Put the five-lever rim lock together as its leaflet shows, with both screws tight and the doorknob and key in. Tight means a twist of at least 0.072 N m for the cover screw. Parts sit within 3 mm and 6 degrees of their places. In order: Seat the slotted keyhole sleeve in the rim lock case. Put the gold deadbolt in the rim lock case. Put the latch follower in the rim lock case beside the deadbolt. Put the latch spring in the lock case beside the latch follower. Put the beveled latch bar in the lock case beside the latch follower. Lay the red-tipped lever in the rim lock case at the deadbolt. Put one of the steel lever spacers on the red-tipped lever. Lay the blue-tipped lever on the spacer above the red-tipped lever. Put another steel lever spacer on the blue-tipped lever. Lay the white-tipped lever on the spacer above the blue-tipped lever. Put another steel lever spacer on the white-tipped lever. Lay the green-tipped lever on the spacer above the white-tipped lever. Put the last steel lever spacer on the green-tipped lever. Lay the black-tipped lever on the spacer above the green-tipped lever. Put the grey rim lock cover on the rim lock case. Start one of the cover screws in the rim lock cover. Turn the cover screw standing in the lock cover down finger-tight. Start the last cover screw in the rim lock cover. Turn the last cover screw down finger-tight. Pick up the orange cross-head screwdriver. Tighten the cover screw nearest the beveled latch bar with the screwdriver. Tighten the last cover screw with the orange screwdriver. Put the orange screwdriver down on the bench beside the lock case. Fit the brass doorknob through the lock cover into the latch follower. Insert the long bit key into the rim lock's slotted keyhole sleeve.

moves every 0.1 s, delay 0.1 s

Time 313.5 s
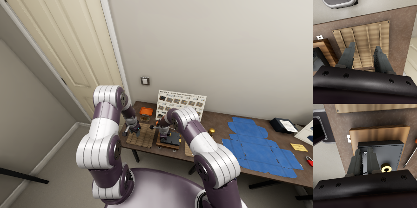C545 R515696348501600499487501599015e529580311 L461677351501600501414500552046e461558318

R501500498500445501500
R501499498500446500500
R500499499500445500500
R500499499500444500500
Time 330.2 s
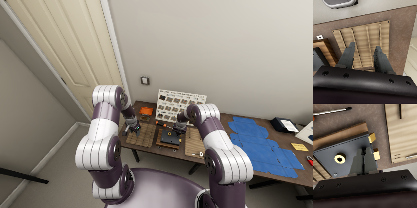C545 R544692354500600499595499468008e547577314 L461676351501600501414500552046e461557316

R499500498
R501500498
R501499498
R499500498
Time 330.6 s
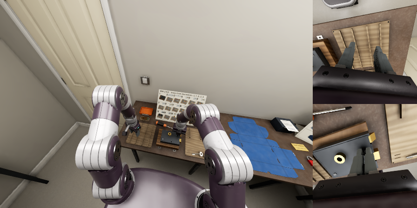C545 R544693354500600499595499468008e547577314 L461676351501600501414500552046e461557316

R500501499
R501502499
hold
hold
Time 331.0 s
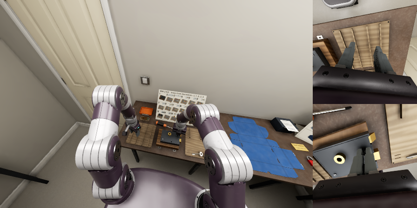C545 R544693354500600499595499468008e547578315 L461676351501600501414500552046e461557317

hold
R500498500
R501495500
R501495499
hold
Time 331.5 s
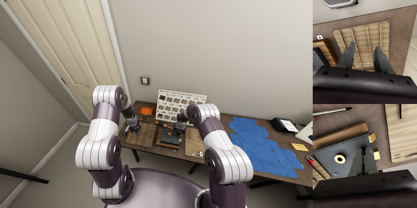C545 R544692354500600499595499468008e547577314 L461676351501600501414500552046e461557316

hold
R500499499
hold
R500500500
hold
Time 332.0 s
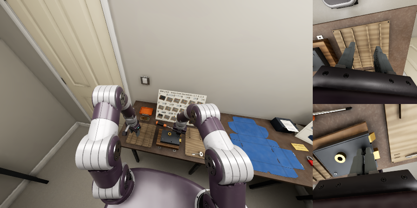C545 R544692354500600499595499468008e547577314 L461676351501600501414500552046e461557316

R501500500
R501500499
R500500499
R499500499
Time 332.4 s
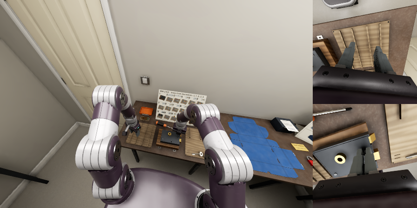C545 R544692354500600499595499468008e547577314 L461676351501600501414500552046e461557316

R500500498
hold
hold
R499499498
R500500498
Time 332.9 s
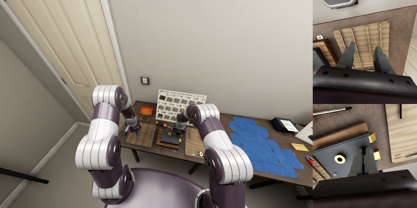C545 R544693354500600499595499468008e547577314 L461676351501600501414500552046e461557316

R501500498
R501501498
R500501500
R500501500
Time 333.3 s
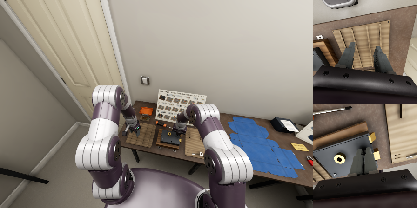C545 R544693354500600499595499468008e547578314 L461676351501600501414500552046e461557316

hold
hold
hold
R500501499
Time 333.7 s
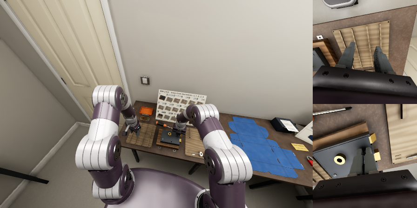C545 R544693354500600499595499468008e547578315 L461676351501600501414500552046e461557316

R501503499
hold
R499501499
hold
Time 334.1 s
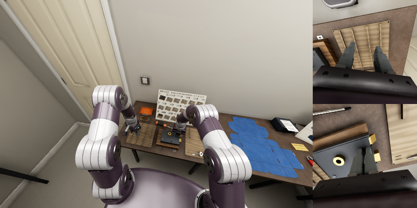C545 R544695354500600499595499468008e547579315 L461676351501600501414500552046e461557316

hold
R500499499500522500500
R500499499500545500500
R500499499500553500500
